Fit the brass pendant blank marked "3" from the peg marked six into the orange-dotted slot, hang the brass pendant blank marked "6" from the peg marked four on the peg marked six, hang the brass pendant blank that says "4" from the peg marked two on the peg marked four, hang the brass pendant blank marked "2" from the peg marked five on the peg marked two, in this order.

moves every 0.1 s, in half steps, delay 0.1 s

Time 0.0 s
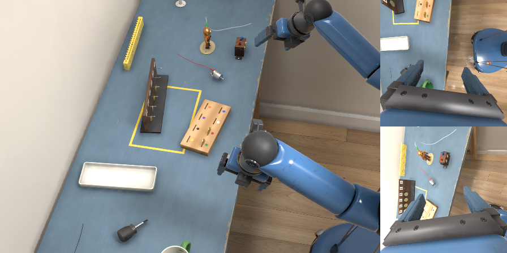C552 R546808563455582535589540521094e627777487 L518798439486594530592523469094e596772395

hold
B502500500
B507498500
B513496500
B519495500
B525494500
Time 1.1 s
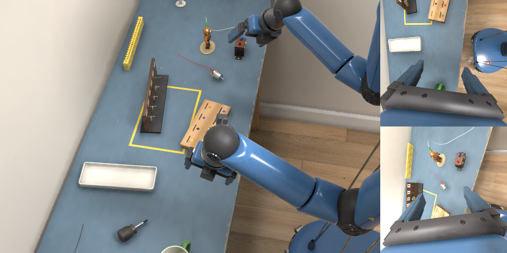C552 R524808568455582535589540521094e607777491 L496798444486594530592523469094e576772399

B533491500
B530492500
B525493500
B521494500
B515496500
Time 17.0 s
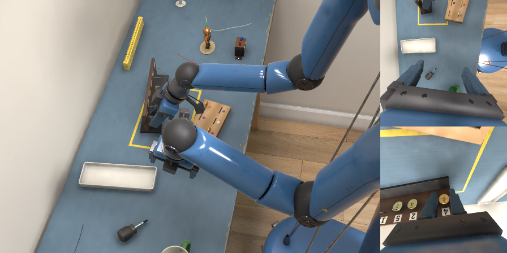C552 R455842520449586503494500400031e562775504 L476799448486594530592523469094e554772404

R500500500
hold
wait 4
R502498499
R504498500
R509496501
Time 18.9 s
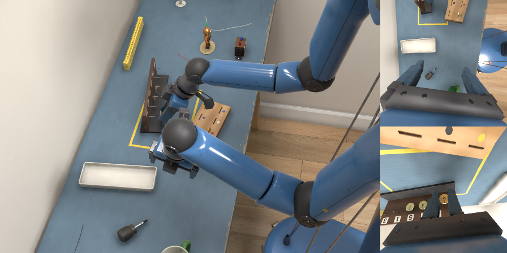C552 R462841524450587504494500400024e568777504 L476799448486594530592523469094e554772404

R489502520
R491500510
hold
hold
hold
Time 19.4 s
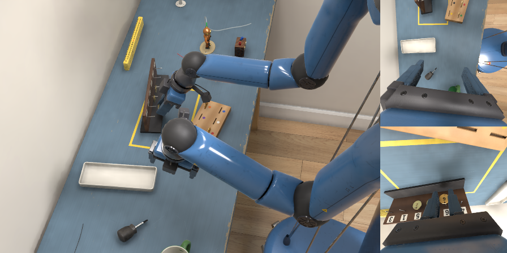C552 R461841530451587505493502400024e565776505 L476799448486594530592523469094e554772404

R497500499
R494500501
R491500499
R489500500
R487502501
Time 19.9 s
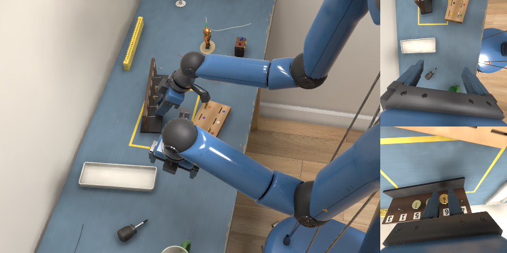C552 R459841530451587505493502400024e564776505 L476799448486594530592523469094e554772404

R485502500
R487500501
R494502501
hold
R498500501
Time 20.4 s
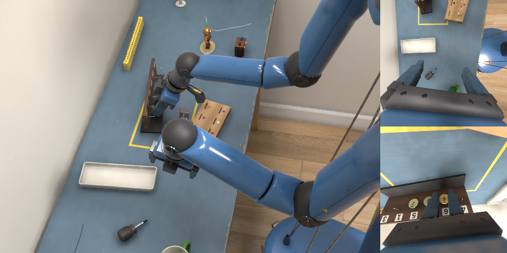C552 R456842530451587505493502400024e561775506 L476799448486594530592523469094e554772404

hold
R500500500
hold
hold
R500500500500500500510
R500500500500500500507
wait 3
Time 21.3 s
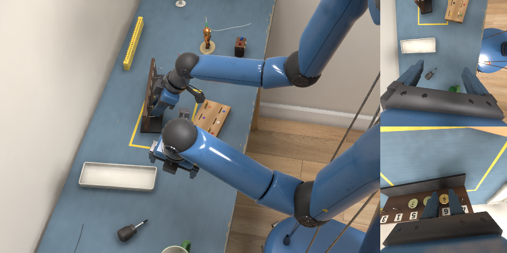C552 R456842530451587505493502400033e560775506 L476799448486594530592523469094e554772404

hold
R504498498
R508496499
R519492498
R530488498
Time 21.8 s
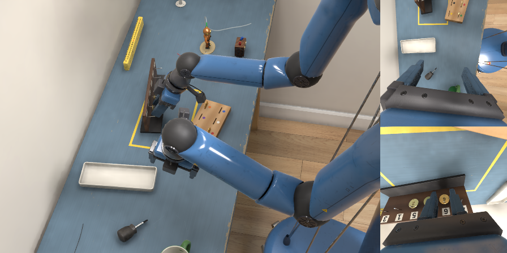C552 R457841530451587505493502400031e561775506 L476799448486594530592523469094e554772404

R535484505
R532480519498500501500
R522486532497498503500
R508496540
R496500536499500503500
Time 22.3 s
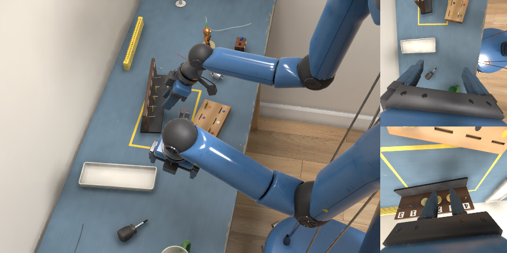C552 R465838535450586503494500400031e569777505 L476798448486594530592523469094e554772404

R489502526
R492504512
hold
hold
R500498500
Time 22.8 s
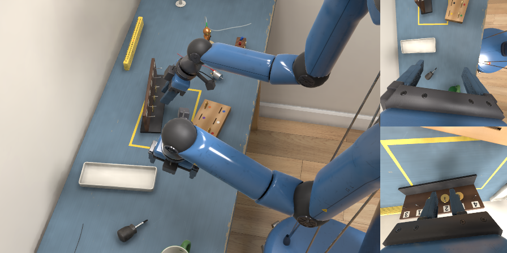C552 R463838539449586503494500400031e566776507 L476799448486594530592523469094e554772404

hold
R496502500
R487508501
R479512502
R477514501
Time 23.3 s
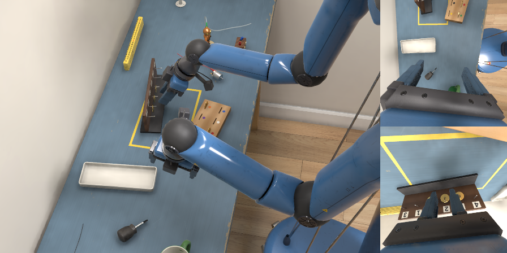C552 R461839540449586503494500400031e565776507 L476799448486594530592523469094e554772404

R477512501
R482510499
R489504500
hold
hold
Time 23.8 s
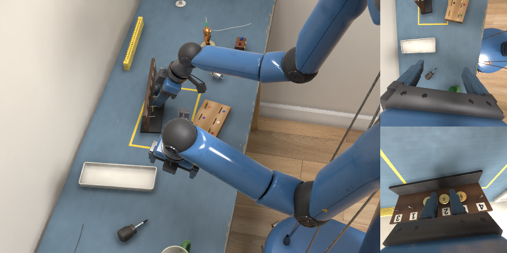C552 R456842540449586503494500400031e559774509 L476799448486594530592523469094e554772404

R502500499500500500469
hold
hold
hold
hold
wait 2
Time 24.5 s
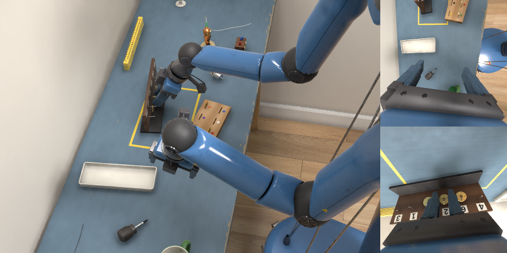C552 R457842540449586503494500400024e559774509 L476799448486594530592523469094e554772404

hold
R502498499
R506498499
R509498501
R511496500
R513496499
R513498499
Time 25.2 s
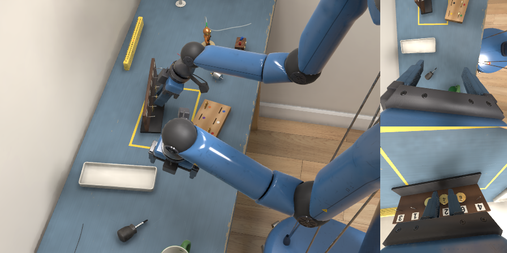C552 R459842540449586503494500400024e561775509 L476799448486594530592523469094e554772404

R514496498
R516496497
R516498487
R512498471
R508498451
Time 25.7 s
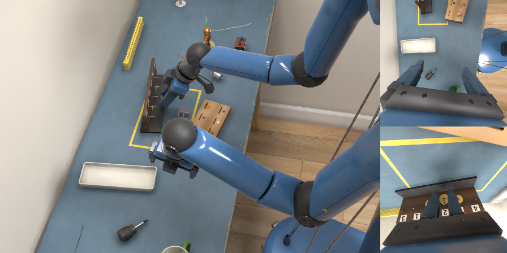C552 R463841537449586503494500400024e565776507 L476799449486594530592523469094e554772404

R499498437502500499500
R494500435
R491500443502500499500
R490502461
R488502477
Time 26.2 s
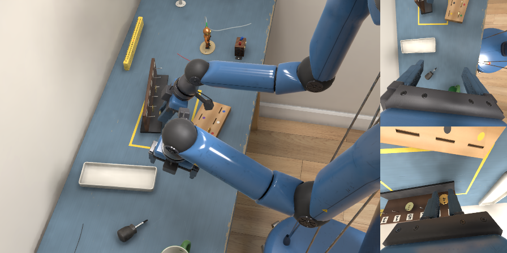C552 R462841521450586505494502400024e569777503 L476799448486594530592523469094e554772404

R492500491
hold
R500498500
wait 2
R498500501
R494502501
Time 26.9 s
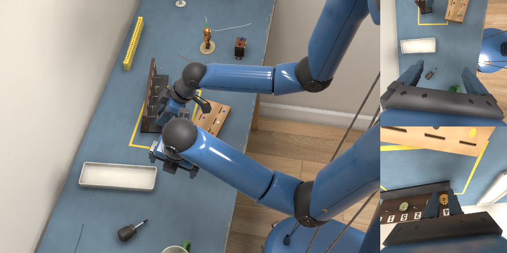C552 R460841520449586505494502400024e567776503 L476799448486594530592523469094e554772404

R489502500
R487500501
R487500501
R485502500
R487502501
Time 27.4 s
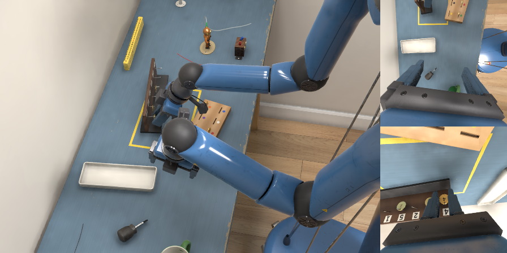C552 R457841520449586505494502400024e564776503 L476799448486594530592523469094e554772404

R494502501
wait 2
R500500500
hold
R500500500500500500510
R500498500500500500507
hold
R500500500
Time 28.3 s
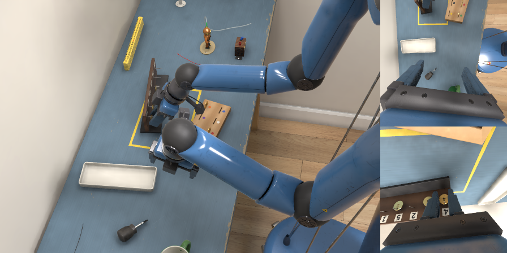C552 R455842520449586505494502400024e562776504 L476799448486594530592523469094e554772404

hold
hold
hold
R506498499
R514494498
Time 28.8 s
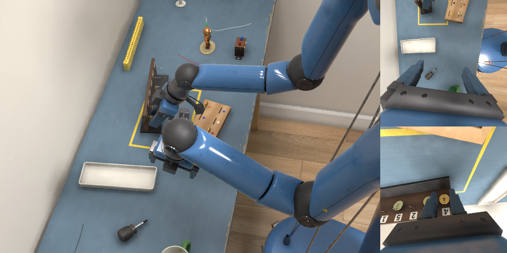C552 R455842520449586505494502400031e562775504 L476799448486594530592523469094e554772404

R523490499
R531486502
R533484516
R530484535
R518488558498500501500
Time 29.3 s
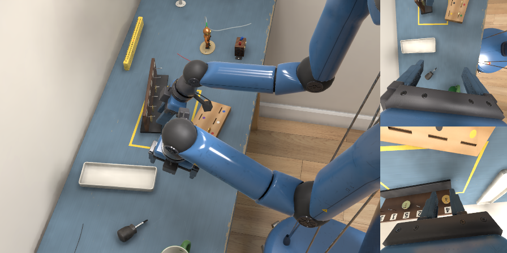C552 R462839521449586505494502400031e569777503 L476799448486594530592523469094e554772404

R510496574
R503498579498500501500
R502500577
R498500566
R496502552500500500500
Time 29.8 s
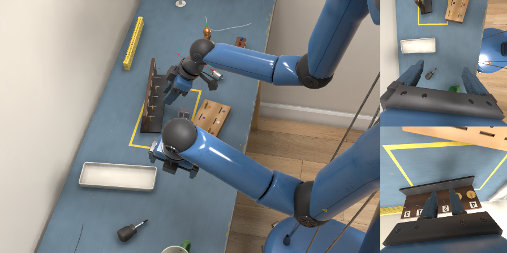C552 R465838540449586503494500400031e568776507 L476799449486594530592523469094e554772404

R493502535
R494502522
hold
hold
R502500499
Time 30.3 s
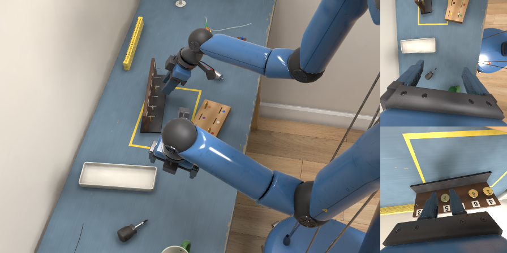C552 R464838549449586503494500400031e563775510 L476799448486594530592523469094e554772404

hold
hold
hold
R500500500
hold
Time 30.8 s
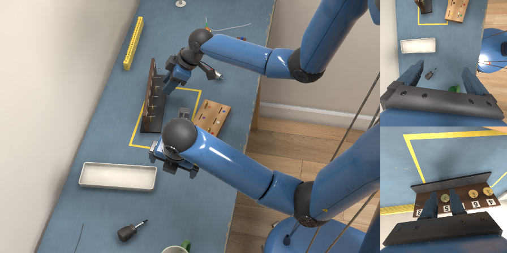C552 R464838549449586503494500400031e563775510 L476799448486594530592523469094e554772404

R500500500
hold
hold
hold
hold
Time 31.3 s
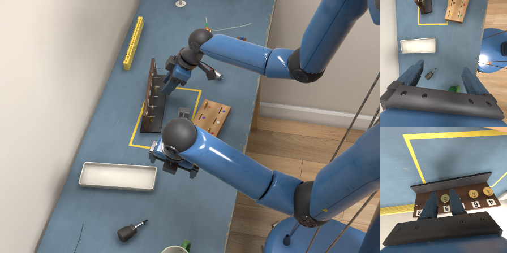C552 R464838549449586503494500400031e563775510 L476799448486594530592523469094e554772404

hold
hold
R491504499
R483510501
R477514501
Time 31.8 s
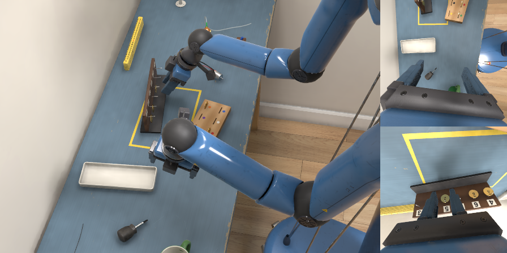C552 R463839549449586503494500400031e563775510 L476799448486594530592523469094e554772404

R475514502
R478510500
R485506500
hold
hold
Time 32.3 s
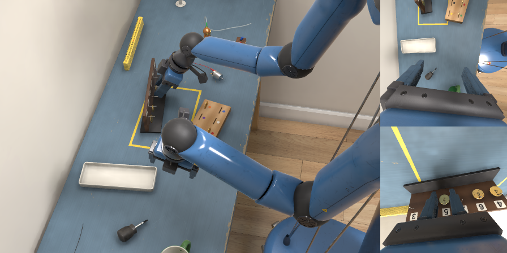C552 R457842550449586503494500400031e557773513 L476799449486594530592523469094e554772404

R502500499501500502469
hold
hold
hold
hold
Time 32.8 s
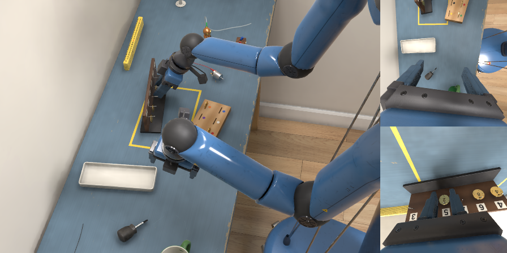C552 R457842550448585503494500400027e557773513 L476799448486594530592523469094e554772404

hold
hold
hold
hold
R502498499
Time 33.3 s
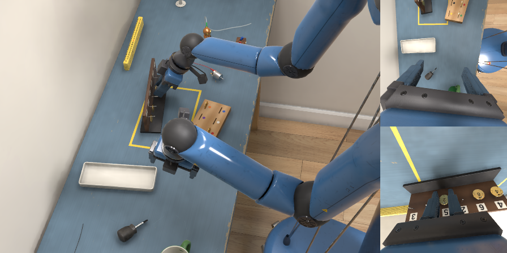C552 R457842550448585503494500400024e557773513 L476799448486594530592523469094e554772404

R506498499
R511498500
R513498499
R514498498
R514498498
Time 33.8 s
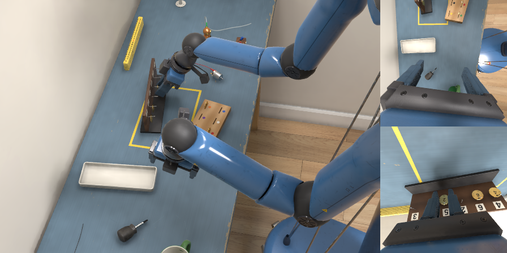C552 R459842550448585503494500400024e559774512 L476799448486594530592523469094e554772404

R515498500
R516498497
R517496489
R514496477501500497500
R506498463503500497500
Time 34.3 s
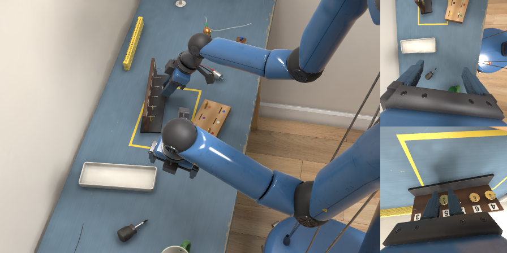C552 R463841548448585503494500400024e563775510 L476799449486594530592523469094e554772404

R495500458505500496500
R489502468
R485502480
hold
hold
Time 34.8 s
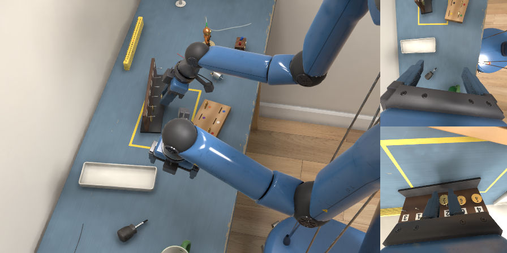C552 R462842540451587505494503400024e564776507 L476799448486594530592523469094e554772404

R500498500
hold
hold
hold
R496500500
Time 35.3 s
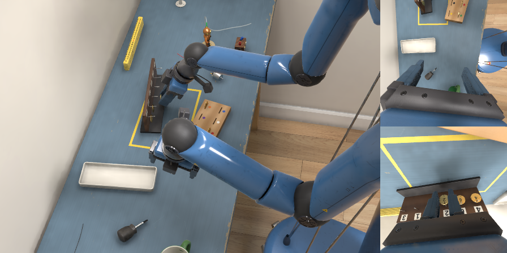C552 R462842539450587505494503400024e564776507 L476799448486594530592523469094e554772404

R494500501
R492500501
R489502500
R487502499
R485502500
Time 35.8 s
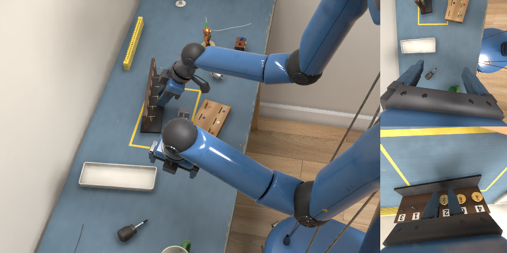C552 R459842540450587505494503400024e562775508 L476799448486594530592523469094e554772404

R487502501
R492502501
hold
hold
hold
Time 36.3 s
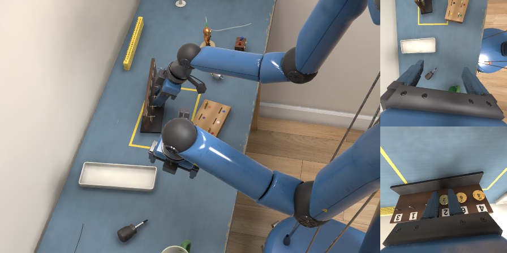C552 R457842540450587505494503400024e559774509 L476799448486594530592523469094e554772404

R502500499500500500510
R500500500500500500507
hold
hold
hold
hold
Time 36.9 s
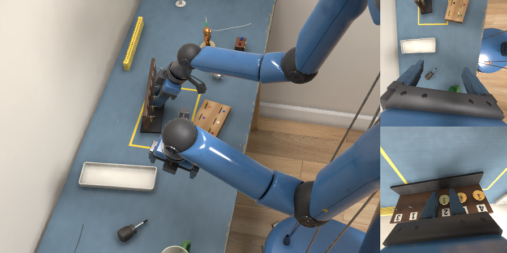C552 R457842540450587505494503400031e559774509 L476799448486594530592523469094e554772404

R504498500
R511496500
R517492499
R525486498
R533476497
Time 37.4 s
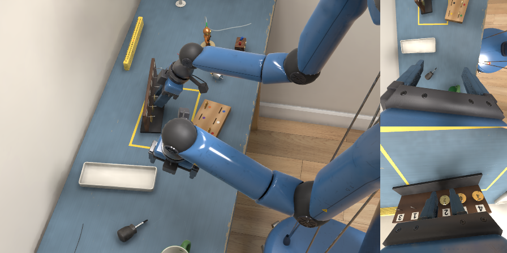C552 R459842540450587505494503400031e561775508 L476799448486594530592523469094e554772404

R542466497
R545450498499500498540
R545432498498500496540
R539424499497500497540
R530432498497500497540
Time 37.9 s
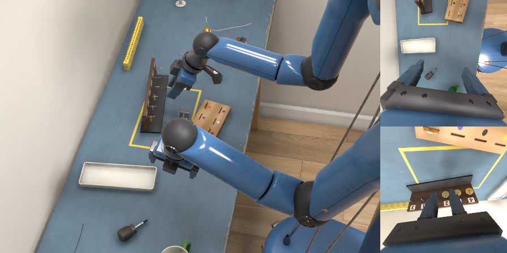C552 R470829539451587505494502400031e572777504 L476799448486594530592523469094e554772404

R521448498497500497540
R513464499497500499540
R506478499499500498500
hold
R500498500
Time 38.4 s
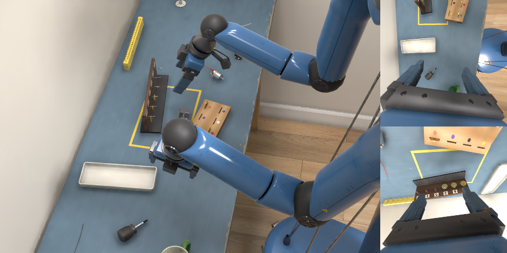C552 R476816538453588503494500400094e575777503 L476799448486594530592523469094e554772404

hold
hold
hold
hold
hold
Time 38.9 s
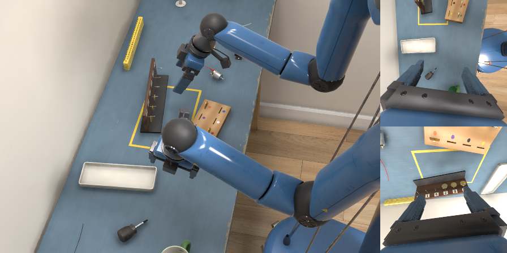C552 R476816538453588503494500400093e575777504 L476799448486594530592523469094e554772404

hold
hold
hold
hold
hold
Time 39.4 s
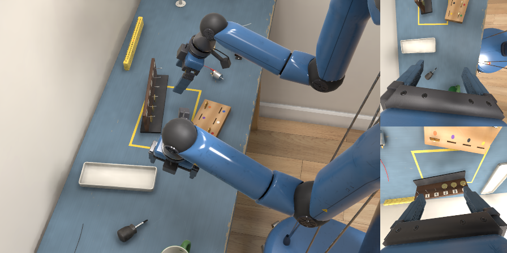C552 R476816538453588503494500400093e575777504 L476799448486594530592523469094e554772404

hold
hold
hold
hold
hold
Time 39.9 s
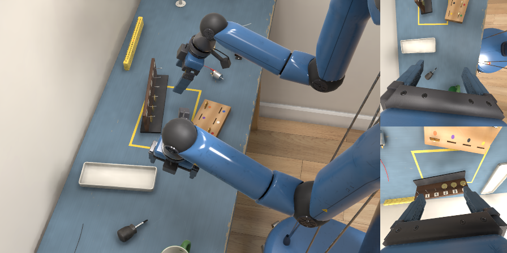C552 R476816538453588503494500400093e575777504 L476799448486594530592523469094e554772404

hold
hold
hold
hold
hold
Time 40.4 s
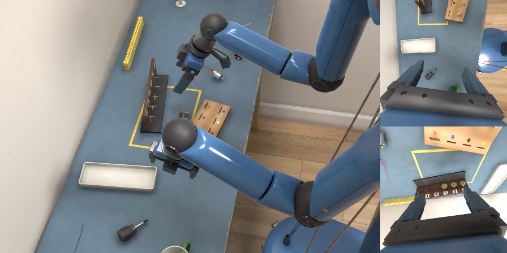C552 R476816538453588503494500400093e575777504 L476799448486594530592523469094e554772404

hold
hold
hold
hold
hold
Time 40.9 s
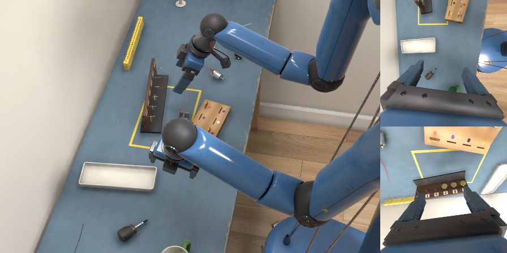C552 R476816538453588503494500400093e575777504 L476799448486594530592523469094e554772404

hold
hold
hold
hold
hold
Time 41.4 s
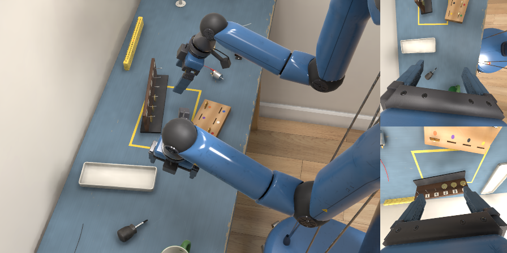C552 R476816538453588503494500400093e575777504 L476799448486594530592523469094e554772404

hold
hold
hold
hold
hold
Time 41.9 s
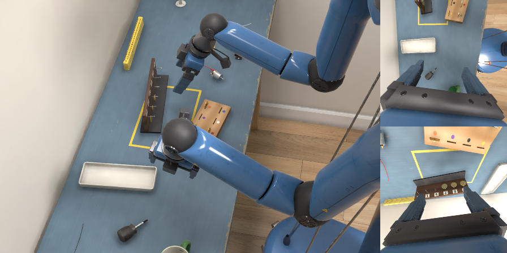C552 R476816538453588503494500400093e575777504 L476799448486594530592523469094e554772404

hold
hold
hold
hold
hold
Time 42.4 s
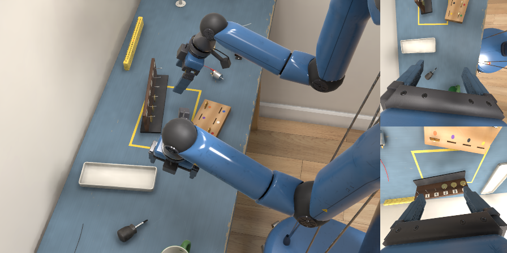C552 R476816538453588503494500400093e575777504 L476799448486594530592523469094e554772404

hold
hold
hold
hold
hold
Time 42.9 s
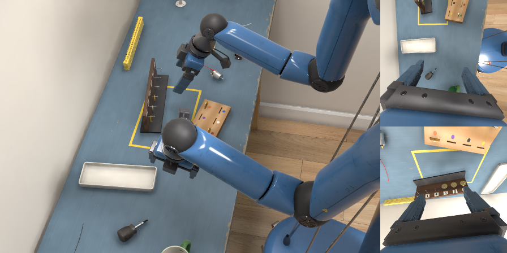C552 R476816538453588503494500400093e575777504 L476799448486594530592523469094e554772404

done
